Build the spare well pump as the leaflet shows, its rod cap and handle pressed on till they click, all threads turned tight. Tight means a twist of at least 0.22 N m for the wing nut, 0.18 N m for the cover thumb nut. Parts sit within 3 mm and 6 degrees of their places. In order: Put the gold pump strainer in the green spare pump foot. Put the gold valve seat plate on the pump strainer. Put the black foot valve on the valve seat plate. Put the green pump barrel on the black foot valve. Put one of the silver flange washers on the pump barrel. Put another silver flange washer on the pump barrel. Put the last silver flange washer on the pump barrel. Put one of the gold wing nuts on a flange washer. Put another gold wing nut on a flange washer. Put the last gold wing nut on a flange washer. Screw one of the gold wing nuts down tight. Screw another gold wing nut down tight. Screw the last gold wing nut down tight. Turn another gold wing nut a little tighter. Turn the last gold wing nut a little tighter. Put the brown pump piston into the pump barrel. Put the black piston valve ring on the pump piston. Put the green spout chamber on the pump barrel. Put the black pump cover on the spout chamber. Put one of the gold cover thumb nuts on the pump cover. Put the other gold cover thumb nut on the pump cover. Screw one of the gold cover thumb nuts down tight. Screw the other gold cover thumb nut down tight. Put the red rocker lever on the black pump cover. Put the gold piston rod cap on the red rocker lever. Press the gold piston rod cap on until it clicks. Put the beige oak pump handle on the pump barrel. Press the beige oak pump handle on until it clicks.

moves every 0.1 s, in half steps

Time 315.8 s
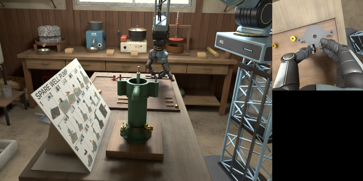C522 R537604589502595530595508469030t500472675i530516678m500525677r470606672e541454488

R486438428504462500500e571432444
R482436409502448498500e585426443
R479438405502438498500e591428444
R481442405502432500500e590434450
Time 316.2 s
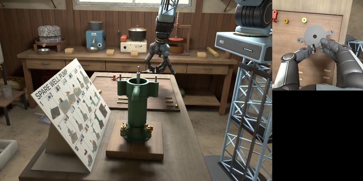C522 R533591571491595530600508506030t500472675i530516678m500525677r470606672e558438476

R482446409502430502500e588444454
R482448413502430502500e585452459
R480448413502428500500e585458465
R480446409502422500500e584458473
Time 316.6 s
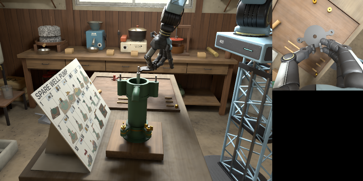C522 R528580551476595522582508556030t500472675i530516678m500525677r470606672e577427467

R479444407502418502500e580456487
R480442409500416502500e574454503
R478444411500416502500e564454517
R478444411500416502500e557454529
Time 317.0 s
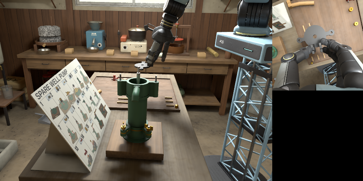C522 R523568531467594504533508594030t500472675i530516678m500525677r470606672e593417467

R476444409500416502500e548454536
R476442409498414502500e538458541
R475442406498414502500e530464540
R471440402498416502500e524472533
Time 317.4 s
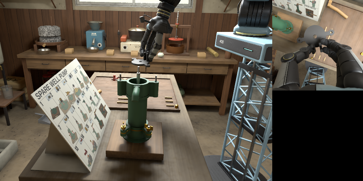C522 R518556510471594483469508595030t500472675i530516678m500525677r470606672e602407473

R471438398496418502500e517480526
R472436394496420502500e510488519
R470438394496426502500e503494510
R470442394496434500500e496502502
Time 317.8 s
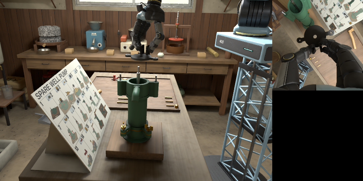C522 R512543487485594469421508560030t500472675i530516678m500525677r470606672e606405476

R473458402496448500500e491510493
R480484425496470500500
R487502452498486500500
R493504477
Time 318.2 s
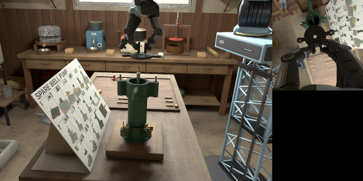C522 R508538470495594466407509537030t500472675i530516678m500525677r470606672e604408473

R497500492
R500498498496500502500
hold
hold
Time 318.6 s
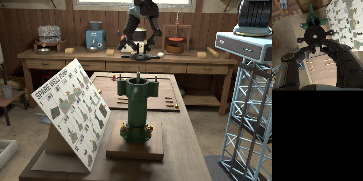C522 R507539468495593465407508536030t500472675i530516678m500525677r470606672e603408473

R500496486
R497496470
R495496453
R494496445e509512475
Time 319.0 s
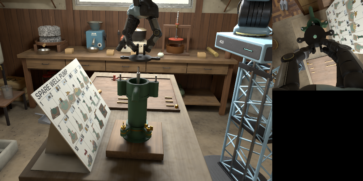C522 R507539462495593465407509536030t500472675i530516678m500525677r470606672e604409471

R496494447
R498496451
R495494459
R495496469
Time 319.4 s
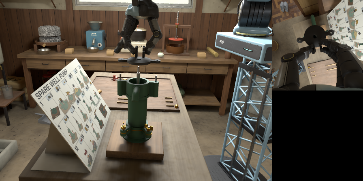C522 R506538452495594465407509536030t500472675i530516678m500525677r470606672e606411466

R499502478
R501510488
R500514496
R500514500
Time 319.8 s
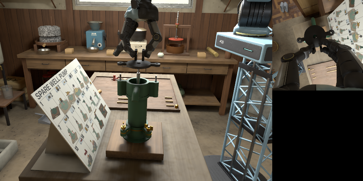C522 R505541448495593465407509536030t500472675i530516678m500525677r470606672e605413464

R500514502e495510489
R502516502e495510489
R500514500e494506495
R500510502e494502499
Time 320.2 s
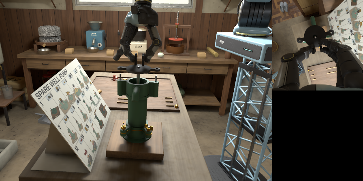C522 R505545448495593465407509536030t500472675i530516678m500525677r470606672e604415462

R500508504e494502499
R500506502e496502500
R500506498e498502500
R500504498e498502500
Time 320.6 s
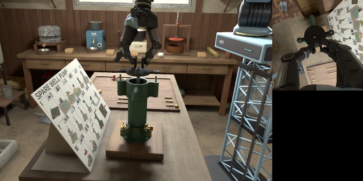C522 R505547448495593465407509536030t500472675i530516678m500525677r470606672e603416461

Re498500500
hold
hold
hold
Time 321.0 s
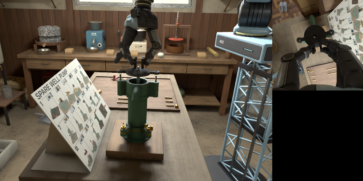C522 R505547448495593464407509536030t500472675i530516678m500525677r470606672e602416461

R500500500502500500500
hold
R500502498502500502500
R500506500
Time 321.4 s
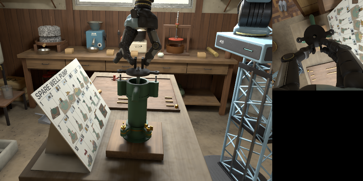C522 R505547448494594466407507536030t500472675i530516678m500525677r470606672e603416460

R502510500
R500512500
R500516498
R500518498
